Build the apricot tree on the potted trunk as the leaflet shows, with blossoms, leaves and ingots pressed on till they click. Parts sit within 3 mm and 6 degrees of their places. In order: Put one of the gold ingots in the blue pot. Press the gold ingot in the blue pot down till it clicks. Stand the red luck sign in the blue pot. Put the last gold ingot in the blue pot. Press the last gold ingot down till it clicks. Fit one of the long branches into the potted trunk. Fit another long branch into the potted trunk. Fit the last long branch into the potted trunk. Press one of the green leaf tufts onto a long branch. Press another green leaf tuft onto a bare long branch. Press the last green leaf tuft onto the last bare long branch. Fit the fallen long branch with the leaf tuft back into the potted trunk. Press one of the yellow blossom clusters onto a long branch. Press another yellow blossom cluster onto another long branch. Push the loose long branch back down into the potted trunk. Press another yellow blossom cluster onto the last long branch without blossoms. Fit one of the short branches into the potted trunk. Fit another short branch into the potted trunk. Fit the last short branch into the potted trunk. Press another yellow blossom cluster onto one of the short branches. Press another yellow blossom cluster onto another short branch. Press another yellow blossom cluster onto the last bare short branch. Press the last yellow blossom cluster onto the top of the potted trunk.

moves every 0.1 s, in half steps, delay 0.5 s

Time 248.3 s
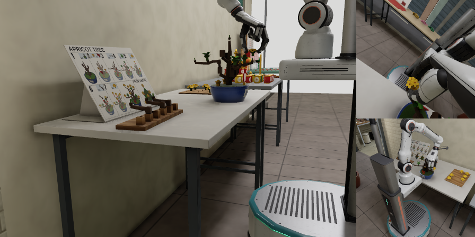C511 R595493650499600503595502468044t522533676i533598678m508597678r486561579l469559572e631374600

hold
hold
hold
R502508499
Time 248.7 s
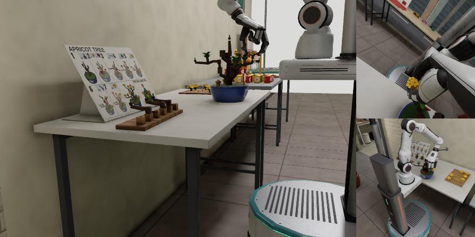C511 R594496650499600503595502468044t522533676i533598678m508597678r486561579l469559572e630375601

R502518499
R502522499
R501524497
R499522498
R498510497
R498500497
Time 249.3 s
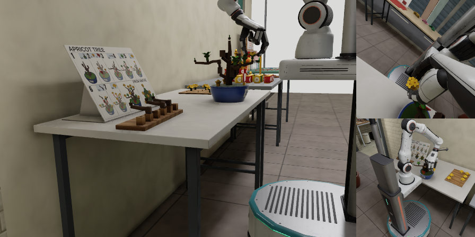C511 R594497650499600503595502468044t522533676i533598678m508597678r486561579l469559572e629375601

R500492496
R500494496
R499498498
hold
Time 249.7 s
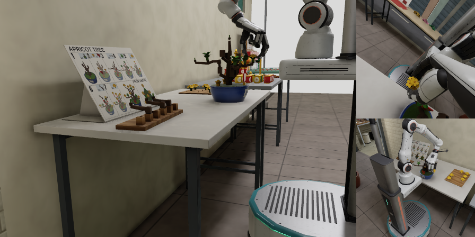C511 R595499651498600504595503468044t522534676i533600678m509598678r486561579l469559572e629375602

hold
Rt501521495i499488498m500490497
Rt500507499i500496499m500497499
R502500499t500499500i500501500m500501500
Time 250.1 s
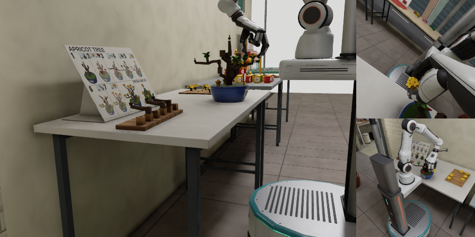C511 R594498650498600504595503468044t522533676i533599678m508597678r486561579l469559572e629375601

Rt500499500i499501500m500501500
Rt500498500i499502500m500502500
Rt500498500i500502500m500502500
Rt500495500i500506500m500507500r500499502l500499502
Rt499493500m500508500r500496505
Rt499496500r500497508l501498507
Rr500499506l501499505
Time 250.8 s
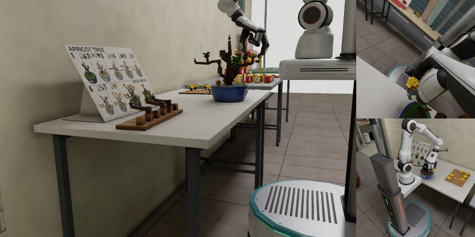C511 R594498650499600503595503468049t522530676i533602678m508600678r486561579l469559572e629375601

Rt500501500r500500504l502497505
Rr500500503l501498504
Rr500500503l501498504
Rr500500503
